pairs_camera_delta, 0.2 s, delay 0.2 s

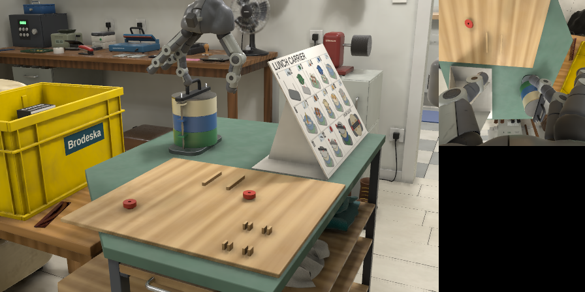R -29 -151 1100, -5 94 35, -91 -19 37, 86, tips 0 -62 176, 30 124 157, 0 47 178, -30 125 157. Base. Camera 415, -2 -95 -30

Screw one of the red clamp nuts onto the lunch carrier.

position x=+48 y=+94 z=-75 rotation rx=-1.7 ry=+0.8 rz=-1.9 grip=-29 thumb thumb_x=+0 thumb_y=+15 thumb_z=+0 index index_x=+0 index_y=+0 index_z=+0 middle middle_x=+0 middle_y=-15 middle_z=+0 ring ring_x=+0 ring_y=+0 ring_z=+0 | base forward=+0 left=+0 turn_left=+0.0
